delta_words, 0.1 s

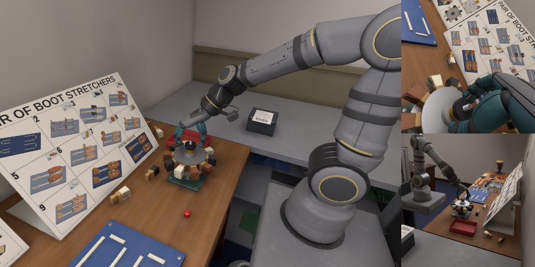R -8 357 514, 2 100 0, -100 2 -8, 42, tips 13 12 104, 20 67 105, 6 66 105. Base. Camera 486, 3 53 85, 100 -6 0

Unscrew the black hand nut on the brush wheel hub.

R left 1 up 1 cw 28 tipleft 1 close 1t500500500i500500500m500500500 B500500500
